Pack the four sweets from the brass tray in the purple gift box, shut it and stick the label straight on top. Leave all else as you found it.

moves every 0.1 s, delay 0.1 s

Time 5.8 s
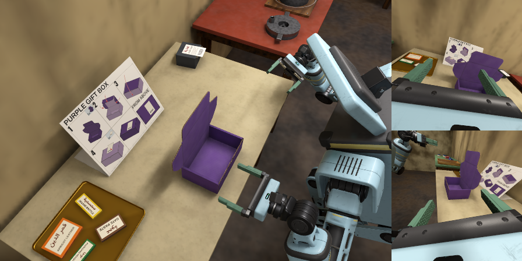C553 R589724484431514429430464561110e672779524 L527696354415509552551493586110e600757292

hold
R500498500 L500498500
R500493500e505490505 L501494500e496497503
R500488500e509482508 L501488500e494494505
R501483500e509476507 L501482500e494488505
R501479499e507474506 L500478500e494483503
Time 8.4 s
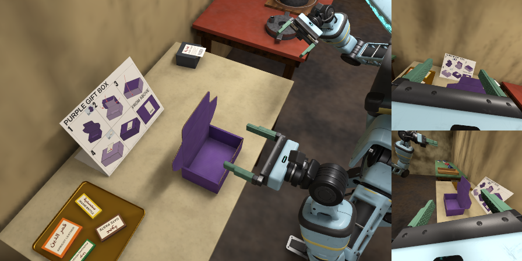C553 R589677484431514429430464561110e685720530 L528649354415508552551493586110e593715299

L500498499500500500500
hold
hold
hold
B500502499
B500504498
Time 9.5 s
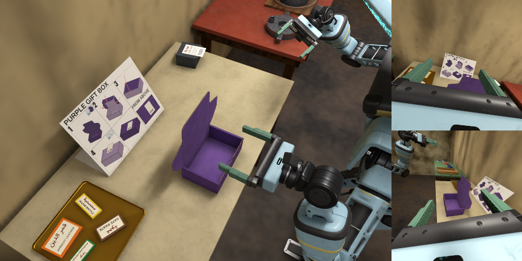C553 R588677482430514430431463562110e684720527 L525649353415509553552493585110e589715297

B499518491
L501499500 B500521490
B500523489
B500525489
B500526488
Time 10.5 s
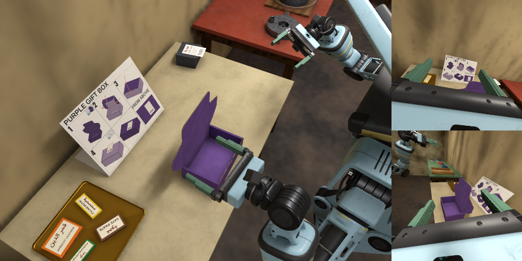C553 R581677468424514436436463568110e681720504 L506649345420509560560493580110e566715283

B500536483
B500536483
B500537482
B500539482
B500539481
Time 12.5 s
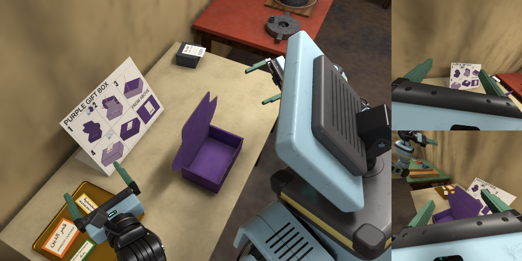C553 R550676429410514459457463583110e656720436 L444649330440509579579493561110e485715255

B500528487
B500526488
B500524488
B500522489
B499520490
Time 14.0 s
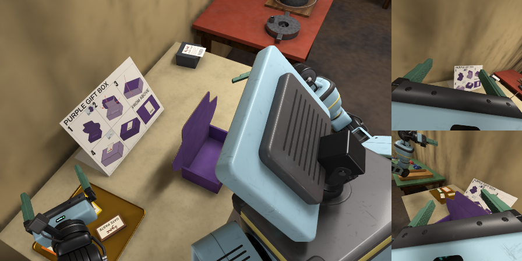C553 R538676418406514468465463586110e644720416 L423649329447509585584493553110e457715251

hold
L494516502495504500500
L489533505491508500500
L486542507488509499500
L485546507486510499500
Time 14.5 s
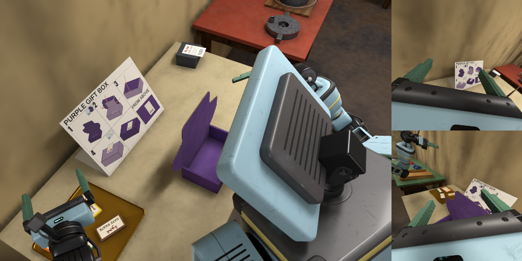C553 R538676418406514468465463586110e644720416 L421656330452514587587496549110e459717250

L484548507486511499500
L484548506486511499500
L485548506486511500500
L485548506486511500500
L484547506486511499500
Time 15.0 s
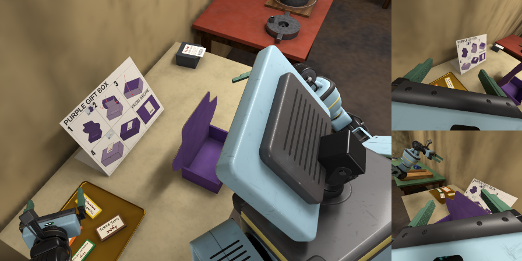C553 R538676418406514468465463586110e644720416 L413682334471538588595506530110e462719247

L484547505486511499500
L484548505486511500500
L485547505486511500500
L485546504486511500500
L484547505486511499497
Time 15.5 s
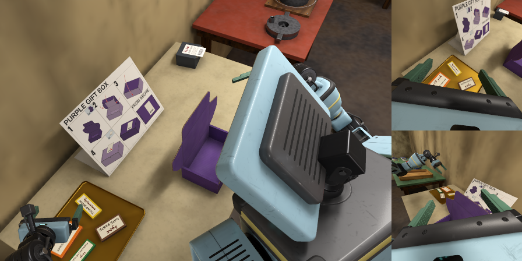C553 R538676418406514468465463586110e644720416 L404708337489561579599509506110e458713247

L484547505486511499500e483483515
L484546504486510500500e484487521
L484546504486510500500e485492527
L483546504486511500500e487498535
L484547504486511500500e489504542
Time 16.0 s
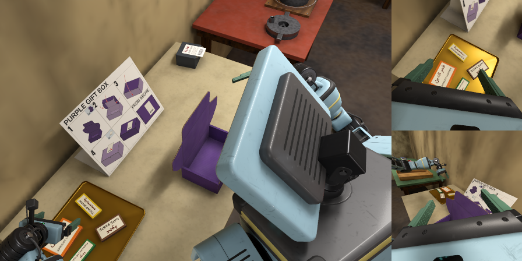C553 R538676418406514468465463586110e644720416 L395733339505580560598507483107e449705256

L485543505487510500500e492504545
L489534504489508500500e494503539
L492523502492506501500e497500529
L495514501495503501500e499500518
L497507501497501501500
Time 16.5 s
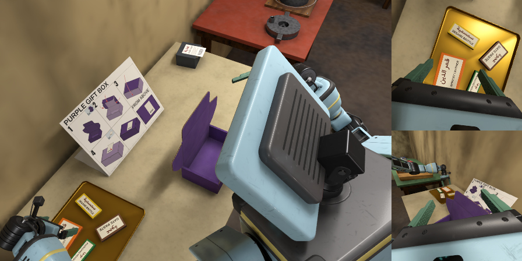C553 R538677418406514468465463586110e644720416 L388754341514590541594500466107e445706277

hold
L500500501500500500500
L500500500
hold
L500502501
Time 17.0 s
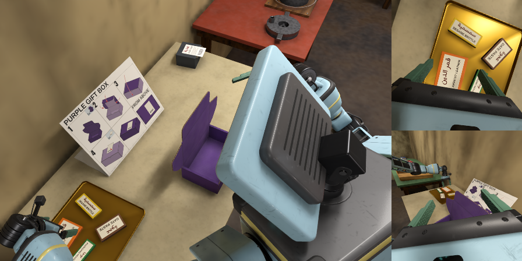C553 R538676418406514468465463586110e644720416 L387756341514591538594500465107e445706280

L499514503500502500500
L498525506500503500503
L499529506500502500500
L499527505
L500523504
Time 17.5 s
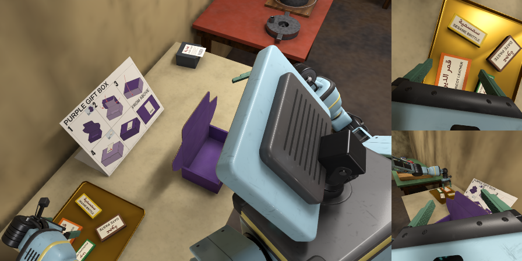C553 R538676418406514468465463586110e644720416 L386765343516591538593500462110e446707286

L501517503
L501510502
hold
L500501500500501500500
L500500500500501500496
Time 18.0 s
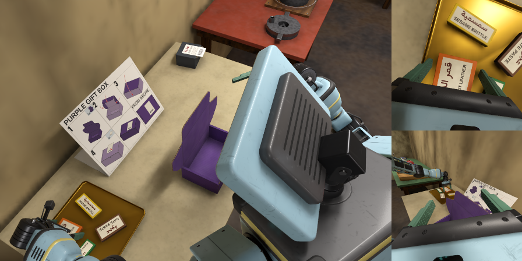C553 R538676418406514468465463586110e644720416 L387772344516591538593500462110e447709291

hold
L500500500500500500496
hold
L500500500500500500496
hold
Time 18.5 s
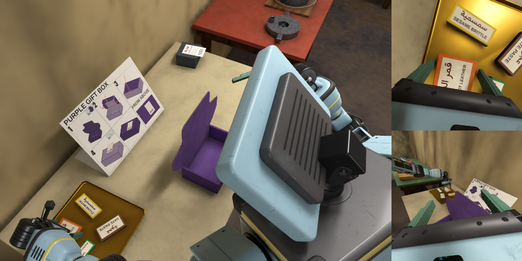C553 R538676418406514468465463586110e644720416 L387772344516591538592500461102e447709291

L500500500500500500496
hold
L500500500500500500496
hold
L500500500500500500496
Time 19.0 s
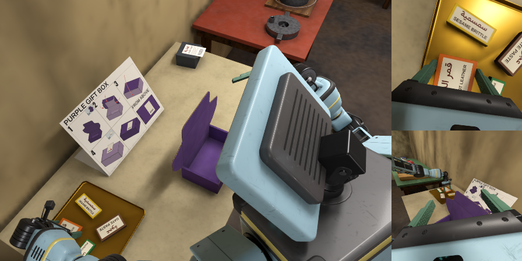C553 R538676418406514468465463586110e644720416 L386772344516591538592500461090e447709291

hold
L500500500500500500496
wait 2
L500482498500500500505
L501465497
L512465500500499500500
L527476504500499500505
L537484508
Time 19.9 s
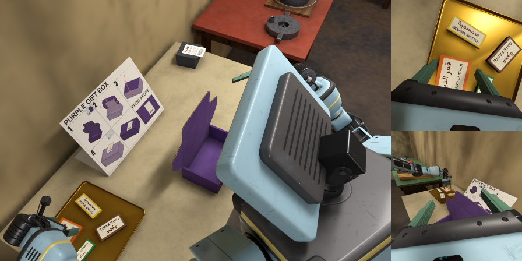C553 R538676418406514468465463586110e644720416 L388762344515591538593500462090e446708283

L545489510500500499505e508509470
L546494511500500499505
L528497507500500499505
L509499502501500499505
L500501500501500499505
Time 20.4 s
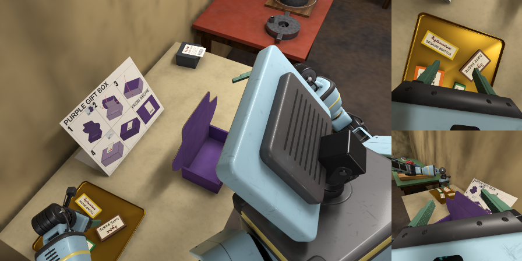C553 R538676418406514468465463586110e644720416 L409756349515592537593500462078e449711268

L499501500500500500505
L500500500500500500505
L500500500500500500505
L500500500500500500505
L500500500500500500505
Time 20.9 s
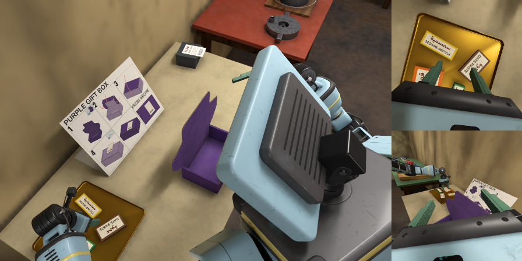C553 R538676418406514468465463586110e644720416 L409756348515591538593500462065e449711268

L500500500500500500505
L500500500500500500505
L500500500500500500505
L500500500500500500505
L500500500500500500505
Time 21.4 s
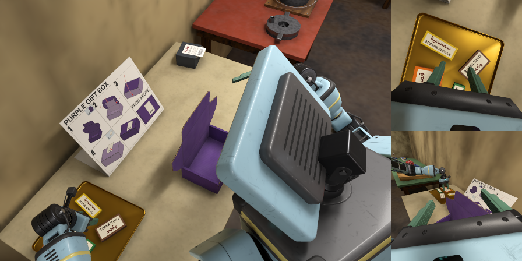C553 R538676418406514468465463586110e644720416 L409756348515591538593500462053e449711268

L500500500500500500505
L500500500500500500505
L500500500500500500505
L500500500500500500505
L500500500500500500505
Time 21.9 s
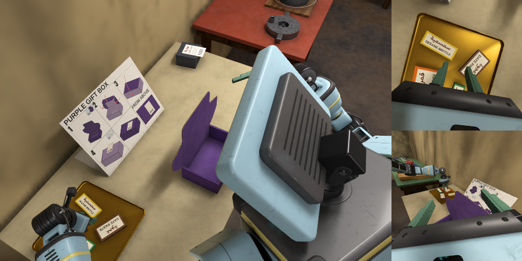C553 R538676418406514468465463586110e644720416 L409756348515591538593500462040e449711268

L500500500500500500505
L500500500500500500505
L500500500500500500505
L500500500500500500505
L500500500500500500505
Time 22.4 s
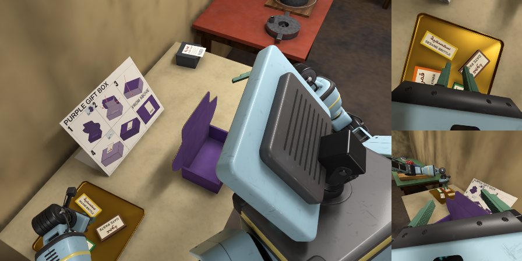C553 R538676418406514468465463586110e644720416 L409756348515591538593500462028e449711268

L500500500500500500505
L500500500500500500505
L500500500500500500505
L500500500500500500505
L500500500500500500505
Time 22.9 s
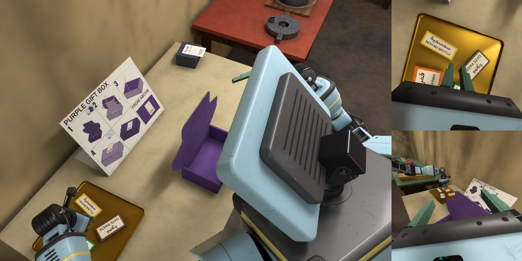C553 R538676418406514468465463586110e644720416 L409756348515591538593500462015e449711268

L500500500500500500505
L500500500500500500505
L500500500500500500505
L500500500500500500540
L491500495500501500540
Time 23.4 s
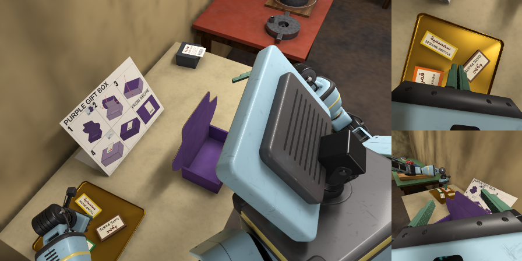C553 R538676418406514468465463586110e644720416 L409756348515591538593500462003e449711268

L478500488500502500540
L468499483499502500540
L463499481499503501540
L463499481499503501540
L465499482499503501539
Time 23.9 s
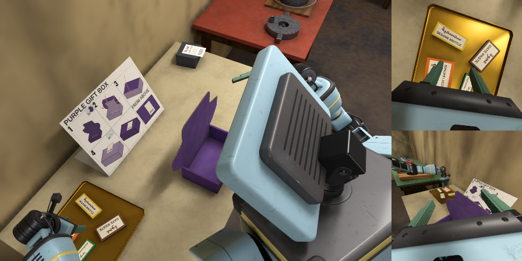C553 R538676418406514468465463586110e644720416 L396756342517592537591500459069e447708273

L473499486
L482500491499501500512
L489500495499501501500
L493499497
L496500498
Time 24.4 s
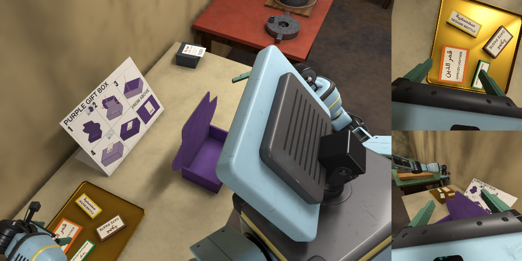C553 R538676418406514468465463586110e644720416 L383755335517592535590500456110e444702283

L498500500500500500500
hold
hold
L502514503500498500500
L503528506500495500500
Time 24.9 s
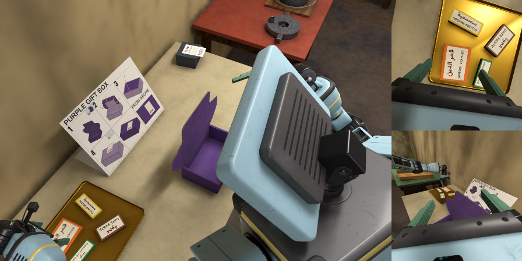C553 R538676418406514468465463586110e644720416 L382755334517592535590500456110e443702284

L504532507500495500500
L503528506500496500500
L502523504
L501518503
L500510502
